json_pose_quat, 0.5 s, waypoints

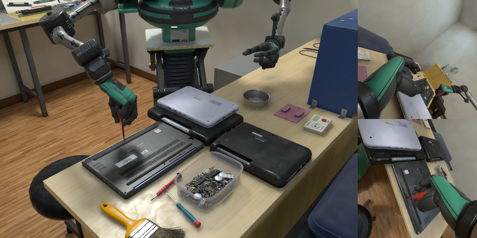R 531 -229 89, 3 -17 -99, 23 96 -16, 9, tips 16 32 124, 25 58 125, 7 56 125, -10 43 56, -22 42 51. L 363 211 207, 37 -93 -2, -93 -36 -3, 42, tips 15 -18 124, 23 -75 126, 6 -75 125, -10 -40 66, -21 -39 60. Base. Camera 1373 -137 584, -85 8 -51, 11 99 -2
{"right": {"position": [0.531, -0.229, 0.089], "rotation": [0.025, 0.112, 0.990, -0.082], "gripper": 0.009, "thumb": [0.016, 0.032, 0.124], "index": [0.025, 0.058, 0.125], "middle": [0.007, 0.056, 0.125], "ring": [-0.010, 0.043, 0.056], "little": [-0.022, 0.042, 0.051]}, "left": {"position": [0.363, 0.211, 0.207], "rotation": [0.385, 0.584, -0.412, 0.585], "gripper": 0.042, "thumb": [0.015, -0.018, 0.124], "index": [0.023, -0.075, 0.126], "middle": [0.006, -0.075, 0.125], "ring": [-0.010, -0.040, 0.066], "little": [-0.021, -0.039, 0.060]}, "base": [0.000, 0.000, 0.000]}

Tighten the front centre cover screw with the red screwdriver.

{"right": {"position": [0.532, -0.232, 0.087], "rotation": [-0.008, 0.454, 0.887, -0.086], "gripper": 0.001, "thumb": [0.018, 0.049, 0.119], "index": [0.022, 0.048, 0.122], "middle": [0.006, 0.053, 0.124], "ring": [-0.010, 0.044, 0.056], "little": [-0.021, 0.042, 0.050]}, "left": {"thumb": [0.015, -0.018, 0.125], "ring": [-0.010, -0.041, 0.066]}, "base": [0.000, 0.000, 0.001]}
